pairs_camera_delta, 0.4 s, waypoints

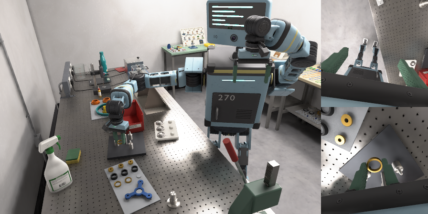R -220 184 1273, 5 88 47, -94 -12 32, 32. L 363 -111 948, 5 89 46, -98 -4 18, 110. Base. Camera 833, -5 -89 -46

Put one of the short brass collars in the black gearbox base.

R: position x=-40 y=-28 z=+61 rotation rx=+0.2 ry=+0.0 rz=+0.0 grip=-9 | L: position x=+0 y=+0 z=+0 | base forward=+0 left=+0 turn_left=+0.0
